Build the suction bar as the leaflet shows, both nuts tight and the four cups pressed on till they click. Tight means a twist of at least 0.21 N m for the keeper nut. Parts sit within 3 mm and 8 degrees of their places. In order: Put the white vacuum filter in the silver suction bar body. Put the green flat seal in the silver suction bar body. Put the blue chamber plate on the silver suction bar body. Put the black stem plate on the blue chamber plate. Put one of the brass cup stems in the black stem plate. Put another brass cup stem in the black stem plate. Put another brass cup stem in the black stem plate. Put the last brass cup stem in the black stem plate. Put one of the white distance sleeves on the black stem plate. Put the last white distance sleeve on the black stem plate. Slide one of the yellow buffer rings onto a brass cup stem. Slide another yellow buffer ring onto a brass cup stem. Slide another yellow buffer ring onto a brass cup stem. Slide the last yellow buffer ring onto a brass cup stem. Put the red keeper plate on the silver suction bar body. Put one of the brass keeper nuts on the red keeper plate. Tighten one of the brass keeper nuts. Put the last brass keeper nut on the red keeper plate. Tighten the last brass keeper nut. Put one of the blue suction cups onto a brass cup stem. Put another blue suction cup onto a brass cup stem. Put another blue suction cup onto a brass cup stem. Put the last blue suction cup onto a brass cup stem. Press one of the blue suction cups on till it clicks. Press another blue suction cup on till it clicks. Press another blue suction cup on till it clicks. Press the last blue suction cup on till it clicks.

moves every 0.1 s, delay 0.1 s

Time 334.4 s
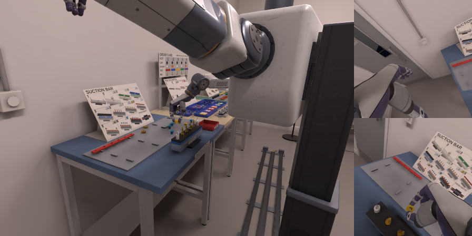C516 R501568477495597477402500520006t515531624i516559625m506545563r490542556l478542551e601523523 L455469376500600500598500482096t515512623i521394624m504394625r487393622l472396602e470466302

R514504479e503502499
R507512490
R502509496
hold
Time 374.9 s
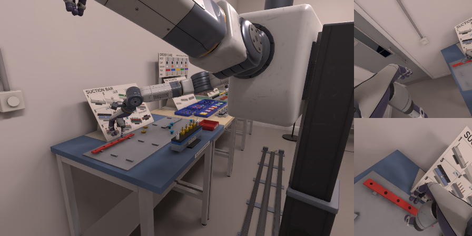C516 R426587470500600499412501548036t515521624i523573625m506572625r490540566l478540559e530523478 L455470376500600500598500482096t515512623i521394624m504394625r487393622l472396602e470466302

R493506499501499501500
hold
hold
hold
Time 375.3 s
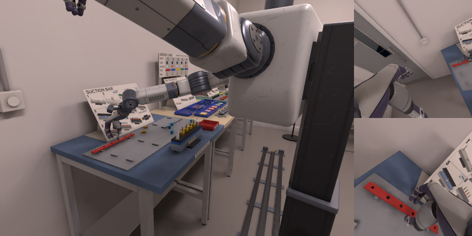C516 R423589469500600500412500547036t515521624i523573625m506572625r490540566l478540559e526523468 L455469376500600500598500482096t515512623i521394624m504394625r487393622l472396602e470466302

R500506501
R500512501
R500516501
R500514500
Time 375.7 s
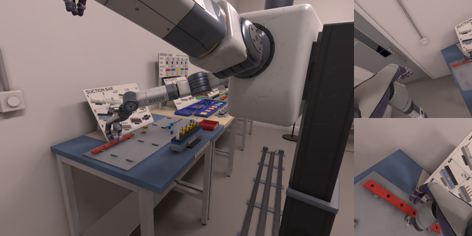C516 R423592470500600500412500547036t515521624i523573625m506572625r490540566l478540559e526523467 L455470376500600500598500482096t515512623i521394624m504394625r487393622l472396602e470466302

R501510501
hold
R500500500
Rt500505500i500495500m500495500
hold
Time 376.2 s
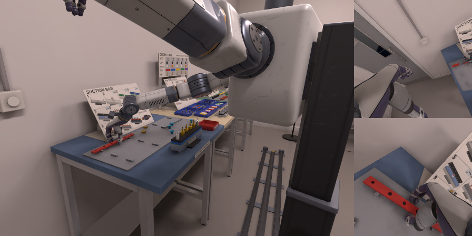C516 R423595470500600500412500547036t515521624i523573625m506572625r490540566l478540559e525525465 L455470376500600500598500482096t515512623i521394624m504394625r487393622l472396602e470466302

Rt500505500i500495500m500495500
Rt500504500i500495500m500495500
Rt500504500i500495500m500495500
Rt500504500i500495500m500495500
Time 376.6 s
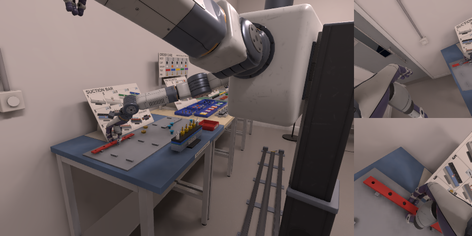C516 R423595470500600500412500547024t515527624i524567625m506566625r490540566l478540559e525525465 L455470376500600500598500482096t515512623i521394624m504394625r487393622l472396602e470466302

Rt500504500i500495500m500495500
Rt500503499i500498499m500499499
Rt501512496i499496498m500496497r500501498l501500499
Rt502520493i499492497m500492496r500500497l501500497
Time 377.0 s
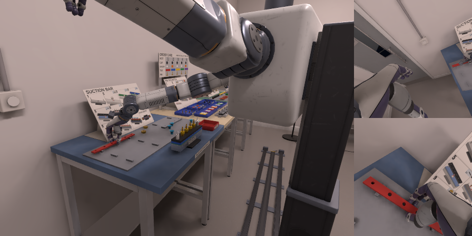C516 R423595470500600500412499547019t515528625i524562626m506562626r490540566l478540559e525525465 L455470376500600500598500482096t515512623i521394624m504394625r487393622l472396602e470466302

Rt502521493i499490497m500490496r500500497
Rr500500497
Rr500500497l500500498
Ri498490497r500500497l500500498
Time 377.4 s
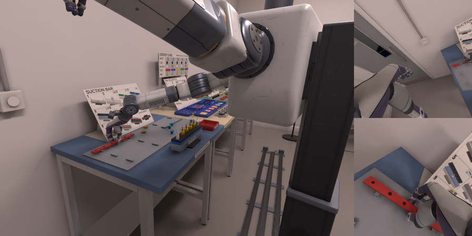C516 R423595470500600500412500547017t515531624i524563625m507563625r490540563l479540556e525525465 L455470376500600500598500482096t515512623i521394624m504394625r487393622l472396602e470466302

Rr500500497l500501498
hold
R501494500r500501497l500501498
R505484501
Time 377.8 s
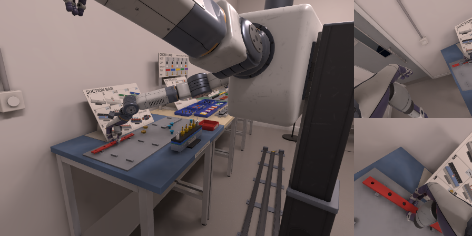C516 R423595470500600500412500547017t515531624i524562625m507563625r490540559l479541554e525525465 L455470376500600500598500482096t515512623i521394624m504394625r487393622l472396602e470466302

R515479503
R529482505r500501498l500501498
R539486505e531503553
R547487506e535501552
